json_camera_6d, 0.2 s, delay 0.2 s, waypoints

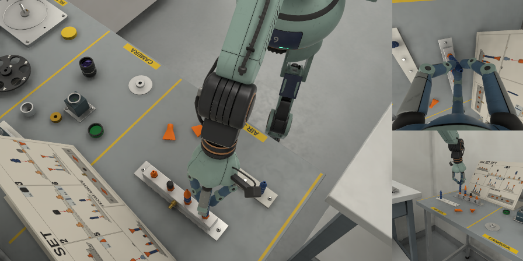R 20 140 753, -11 74 66, -96 8 -25, 10, tips 0 -12 145, 13 7 145, -10 7 146. Camera 842, 0 -49 -87
{"arm": {"position": [0.020, 0.140, 0.753], "rotation": [0.239, 0.666, -0.707, -0.965, 0.080, -0.251], "gripper": 0.010, "thumb": [0.000, -0.012, 0.145], "index": [0.013, 0.007, 0.145], "middle": [-0.010, 0.007, 0.146]}}

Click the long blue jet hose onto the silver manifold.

{"arm": {"position": [0.020, 0.149, 0.767], "rotation": [0.239, 0.675, -0.698, -0.965, 0.085, -0.248], "gripper": 0.000, "thumb": [0.000, 0.002, 0.138], "index": [-0.006, -0.004, 0.133], "middle": [0.008, -0.005, 0.133]}}
